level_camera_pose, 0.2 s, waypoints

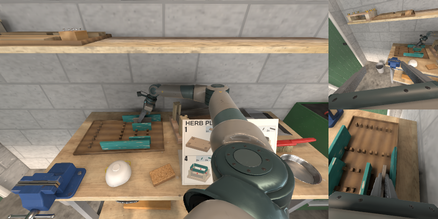R -171 558 669, -48 88 -3, -6 0 100, 11. L -426 92 -151, -35 55 76, 92 2 40, 128. Base. Head -49 35. Camera 1489, 0 57 82, 100 0 0
R457640417452588497494500600011 L394523212465555576592502540128 B500500500 E500500

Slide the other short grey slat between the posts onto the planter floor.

R457638417452588497494500600000 E501500
